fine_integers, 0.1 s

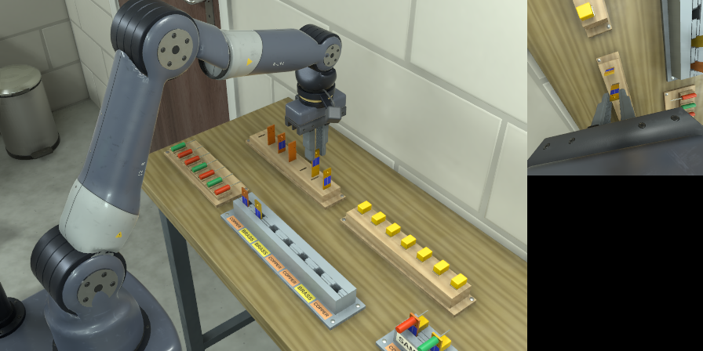R 567 18 94, 0 0 -100, -100 8 0, 17. Base. Camera -112 -703 827, 47 62 -62, 77 -63 -4
56701,1831,9351,-21242,23102,10,1671,0,0,0

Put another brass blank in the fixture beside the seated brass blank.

56278,1706,10884,-20220,24014,11,0,0,6,0
